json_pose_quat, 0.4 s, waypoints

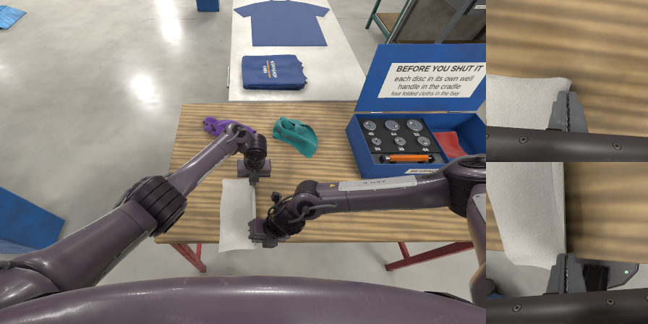R 318 -43 19, 0 34 -94, 1 -94 -34, 2. L 526 -38 18, 0 0 -100, 1 -100 0, 2. Base. Head 0 56. Camera 127 -2 748, 55 0 -83, 0 -100 0
{"right": {"position": [0.318, -0.043, 0.019], "rotation": [0.173, -0.985, -0.003, -0.001], "gripper": 0.002}, "left": {"position": [0.526, -0.038, 0.018], "rotation": [0.000, 1.000, 0.003, -0.001], "gripper": 0.002}, "base": [0.000, 0.000, 0.000], "head": [-0.001, 0.979]}

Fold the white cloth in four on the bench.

{"right": {"position": [0.319, -0.042, 0.020], "gripper": 0.003}, "left": {"gripper": 0.003}}
